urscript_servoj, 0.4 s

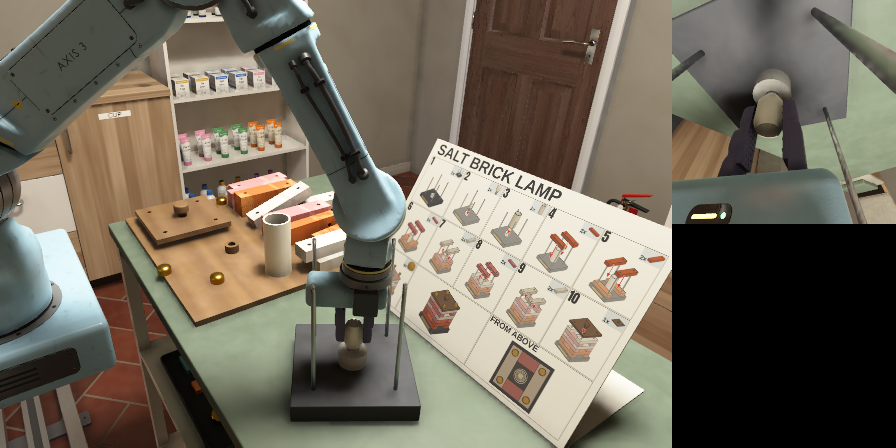R joints 32 45 -3 107 -4 33 81, 474 -278 83, 0 1 -100, 80 -60 -1, 25. Torso joints 575. Base. Camera 119 -720 544, 51 73 -46, 83 -56 2
servoj([0.5582, 0.7934, -0.0458, 1.8657, -0.0714, 0.5694, 1.4165])
rq_move(166)
set_torso([0.575])
set_base([0.000, 0.000, 0.0000])

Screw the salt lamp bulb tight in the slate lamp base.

servoj([0.5659, 0.7954, -0.0318, 1.8585, -0.0954, 0.5742, 1.3719])
rq_move(131)
